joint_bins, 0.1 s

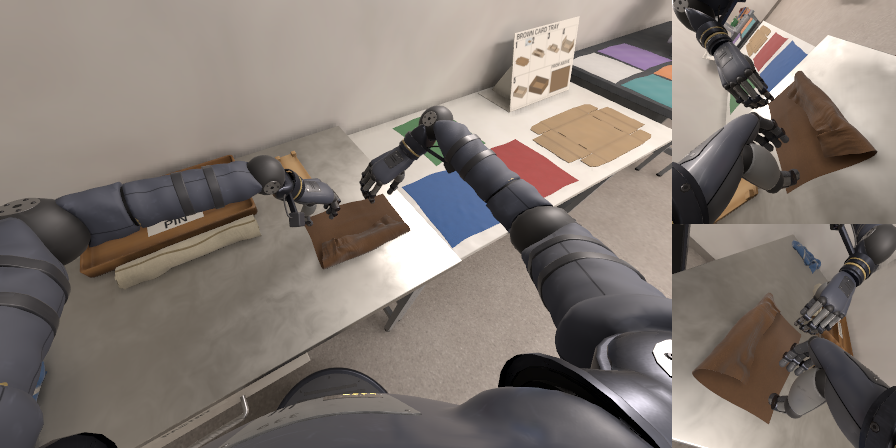R joints 52 32 -43 66 89 -89 -90, 582 -207 932, 12 4 -99, -30 95 0, 44, tips 15 17 124, 21 76 126, 4 77 125, -13 77 122, -28 79 109. L joints 74 25 -93 92 72 -44 -2, 527 -32 932, 7 3 -100, -32 95 1, 44, tips 15 -18 125, 21 -76 125, 4 -77 125, -12 -77 122, -27 -79 109. Torso joints 768. Base. Head -9 54. Camera 121 -11 1470, 58 -9 -81, -15 -99 0

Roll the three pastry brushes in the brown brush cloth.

130 124 126 119 126 128 125 118 128 128 128 128 128 128 128 128 128 128 128 128 128 128 128 127 125 129 116 140 128 112 116 128 128 128 128 128 128 128 128 128 128 128 128 128 128 128 128 128 128 128 128 128
